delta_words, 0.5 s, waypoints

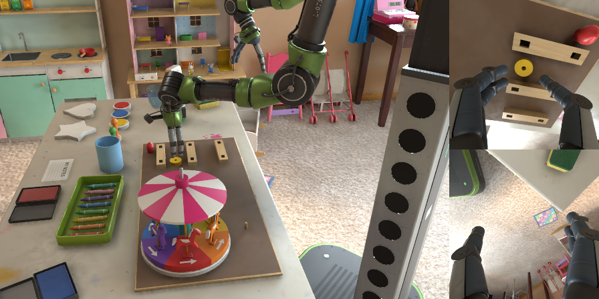R 97 532 1642, -1 100 1, -76 -2 65, 126, tips 0 -75 146, 12 74 147, -12 74 147. L -161 640 1135, 0 100 -1, -27 1 96, 49, tips 0 34 145, 12 -33 147, -12 -33 147. Base. Camera 707, 0 50 87, 100 0 0

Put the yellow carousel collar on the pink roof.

R right 0 L left 1 down 43 away 1 tipaway 0t500500500i500500500m500499500 B500500500
